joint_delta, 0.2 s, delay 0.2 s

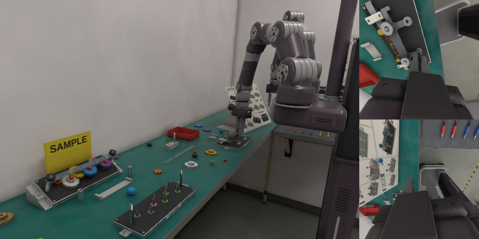R joints 56 30 6 126 -1 18 24, 238 -452 177, 0 0 -100, -98 -18 0, 31. L joints -47 34 38 88 0 21 -73, 318 -85 85, 0 0 -100, -87 50 1, 9. Torso joints 779. Base. Camera -48 1174 450, 48 -84 -24, -86 -51 4

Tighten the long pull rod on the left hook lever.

R500501500499500500500500 L500500500501502497156491 B500500500
